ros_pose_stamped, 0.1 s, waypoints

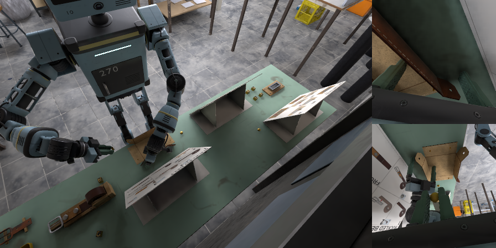R 452 -202 1015, -2 65 -76, -99 -13 -9, 17. L 490 -49 818, -16 -23 -96, 77 -64 3, 95. Base. Camera 932 -102 1795, -46 30 -83, 50 86 3
right_pose: {position: {x: 0.4519, y: -0.2025, z: 1.0149}, orientation: {x: -0.717, y: 0.606, z: 0.230, w: 0.258}}
right_gripper: {position: 0.0166}
left_pose: {position: {x: 0.4903, y: -0.0486, z: 0.8178}, orientation: {x: 0.897, y: 0.420, z: -0.122, w: 0.071}}
left_gripper: {position: 0.0951}
base: {forward: 0.0000, left: 0.0000, turn_left: 0.000}

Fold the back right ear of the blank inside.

right_pose: {position: {x: 0.4527, y: -0.2020, z: 1.0149}, orientation: {x: -0.714, y: 0.610, z: 0.231, w: 0.255}}
right_gripper: {position: 0.0001}
left_pose: {position: {x: 0.4778, y: -0.0548, z: 0.8114}, orientation: {x: 0.943, y: 0.297, z: -0.122, w: 0.081}}
left_gripper: {position: 0.0929}
base: {forward: 0.0000, left: 0.0002, turn_left: 0.000}
